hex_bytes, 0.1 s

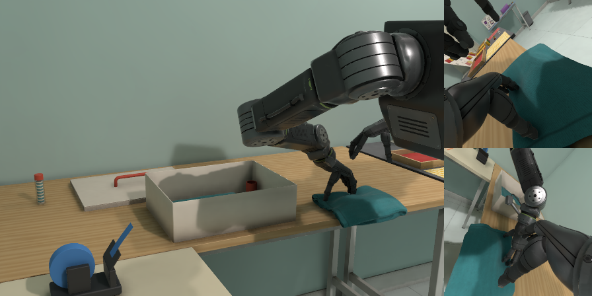R 413 350 1257, -8 100 1, -99 -8 11, 81, tips 12 -11 103, 18 89 104, 4 90 105, -11 90 102, -24 88 86. L 342 470 1282, 1 100 1, -92 1 -40, 81, tips 12 11 103, 17 -81 106, 3 -90 106, -11 -90 102, -23 -88 86. Base. Camera 492, 0 25 97, 100 0 0

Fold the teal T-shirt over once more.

7EE7F17F97E380581D0128008008008008008008008008008008008008008008008158017FF8008008000108008008007FF7F47FB800800800800800800800800800800800800
